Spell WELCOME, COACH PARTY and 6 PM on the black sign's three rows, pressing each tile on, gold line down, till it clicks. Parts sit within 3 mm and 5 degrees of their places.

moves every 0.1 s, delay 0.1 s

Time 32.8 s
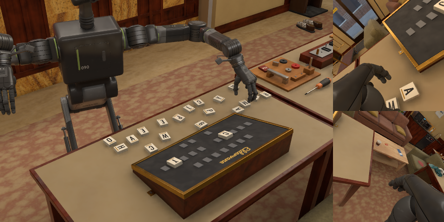C534 R361695553500600500523500403096t515488623i521606624m504606625r487607622l472604602e289680604 L590732627500600497438502579066t515494624i524412626m506413625r490460566l479461560e539692717

L505511509
L501505503501501500500
hold
hold
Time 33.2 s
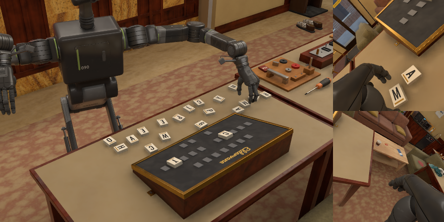C534 R361695553499600500523500403096t515488623i521606624m504606625r487607622l472604602e289680604 L593737634500600499447501585066t515494624i524412626m506413625r490460566l479461560e538693719

hold
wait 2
L500500497
hold
hold
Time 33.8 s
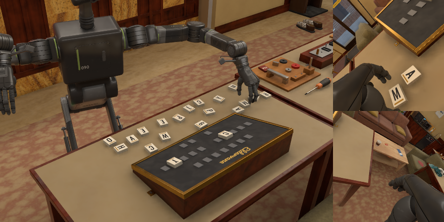C534 R361695553499600500523500403096t515488623i521606624m504606625r487607622l472604602e289680604 L593738633500600500447501585066t515494624i524412626m506413625r490460566l479461560e538693719

L499499500
hold
hold
L500507499t500495500i500504500m500505500
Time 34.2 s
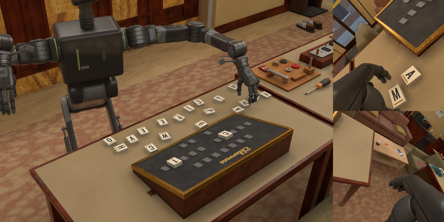C534 R361695553499600500523500403096t515488623i521606624m504606625r487607622l472604602e289680604 L593738633500600500447501585066t515494624i524412626m506413625r490460566l479461560e538693719

L501515499
L501517500t500495500i500504500m500505500
L500512500t500496500i500504500m500505500
L500507499t500496500i500504500m500505500
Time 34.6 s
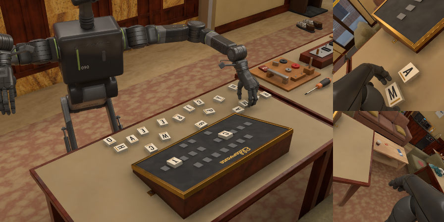C534 R361695553499600500523501403096t515488623i521606624m504606625r487607622l472604602e289680604 L594743633500600500447500585056t515488624i524417626m506418625r490460566l479461560e538692719

L500504499t500496500i500505500m500505500
Lt500496500i500505500m500505500
Lt500496500i500505500m500505500
Lt500496500i500506500m500505500
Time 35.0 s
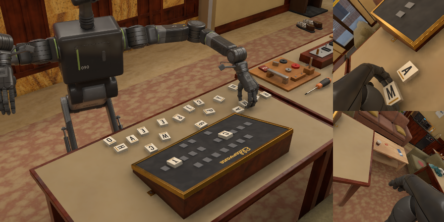C534 R361695553499600500523500403096t515488623i521606624m504606625r487607622l472604602e289680604 L594745633500600500447501585045t515484624i524423626m506424625r490460566l479461560e539692719

Lt500501500i500506500m500499500
L499500500t500499500i500501500m500501500
Lt501490499i499504499m500505499r500500499l500500499
Lt501480496i499508498m500509497r500500497l501500497
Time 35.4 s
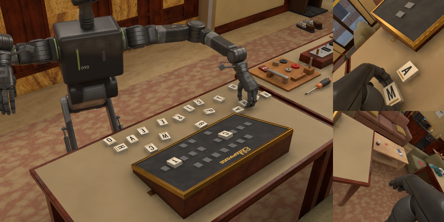C534 R361695553499600500523501403096t515488623i521606624m504606625r487607622l472604602e289680604 L594745633500600500447501585044t515485625i524426626m506426625r490460566l479461560e539692719

Lt502475494i499511497m500511496
Lt502476495r500500497l501499497
Lt502476495i499512498m500512497r500500497
L500497499l500500498
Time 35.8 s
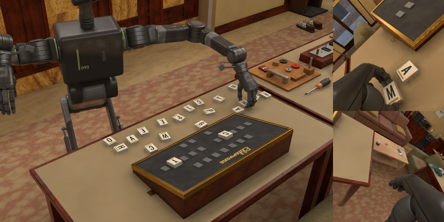C534 R361695553499600500523501403096t515488623i521606624m504606625r487607622l472604602e289680604 L594745633500600500447501585041t515482624i524427625m506427625r490460562l479460556e539692719

L500489499r500500497l500500498
L498480496
L491473484499500499500r500499497l500499498
L484470469498499499500
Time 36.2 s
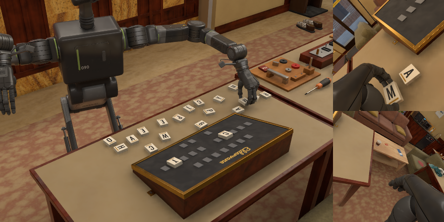C534 R361695553499600500523501403096t515488623i521606624m504606625r487607622l472604602e289680604 L593740632500600499447501585041t515482624i524427626m507427625r490460559l479460554e539692719

L478472457498499498500
L476478453498499498500r499499499l500499498
L475482451498499498500
L476484451498498498500
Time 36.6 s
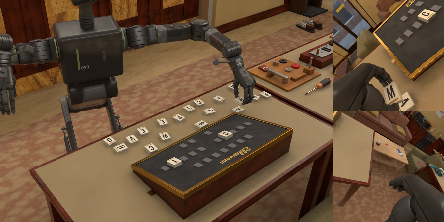C534 R361695553499600500523501403096t515488623i521606624m504606625r487607622l472604602e289680604 L585730615503600496446505584041t515482624i524427626m507427625r490458557l478459551e542687712

L475484451497498498500r500499499
L475485451497499498500e508479464
Re499498502 L475486451497499498500e506477462
L475487450497499498500e503475458
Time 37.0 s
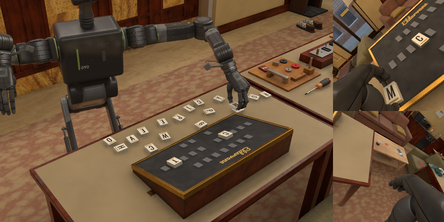C534 R361695553499600500523501403096t515488623i521606624m504606625r487607622l472604602e289680604 L575723594506600493444509583041t515482624i524427626m507427625r490458556l478458551e546680698

L475489452498498498500e502479457
L476488451498498498500e499481455
L475489450497499498500e496482453
L475491450497499498500
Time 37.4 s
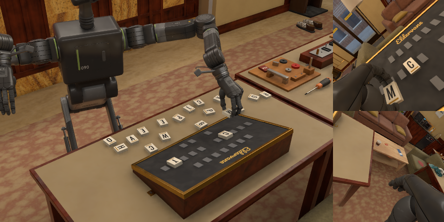C534 R361695552499600500523501403096t515488623i521606624m504606625r487607622l472604602e289680604 L565719574509599490443513581041t515482624i524427626m507427625r490457556l478458551e547670680

L475491450497499498500
L476491451497498498500
L476492451497498498500
L475493451497499498500
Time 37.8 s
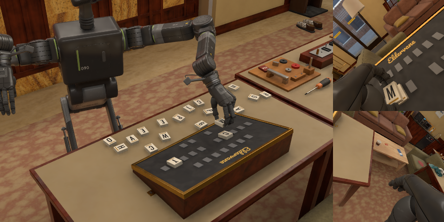C534 R361695552499600500523501403096t515488623i521606624m504606625r487607622l472604602e289680604 L555716553512598487441518579041t515482624i524427626m507427625r490457556l478458551e544665660

L476495450497499498500e478495452
L476496450497499498500e474498453
L477498450497499498500e471502452
L478501451497499498500e468507452
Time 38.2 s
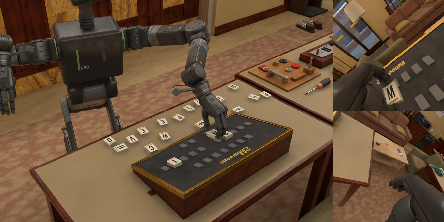C534 R360695552499600501523501403096t515488623i521606624m504606625r487607622l472604602e289680604 L545714532514598484441522578041t515482624i524427626m507427625r490457556l478458551e535663640

L480506454497498498500e466510456
L484508460497499499500
L491512474498499499500
L498510486
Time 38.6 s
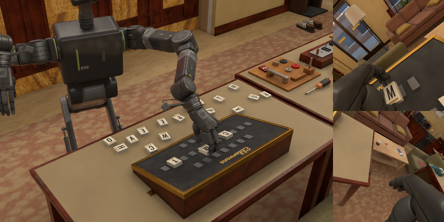C534 R360695552500600501523501403096t515488623i521606624m504606625r487607622l472604602e289680604 L538717513516597481440525576041t515482624i524427626m507427625r490457556l478458551e522667622

L501506495
hold
hold
hold
hold
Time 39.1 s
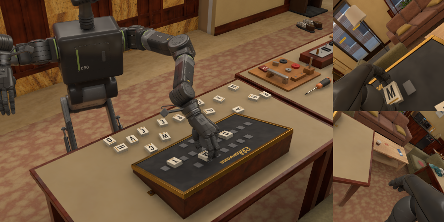C534 R360695552500600501523501403096t515488623i521606624m504606625r487607622l472604602e289680604 L538720511517597480440526575041t515482624i524427626m507427625r490457556l478458551e518670618

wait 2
L501498504
hold
L502499503
hold
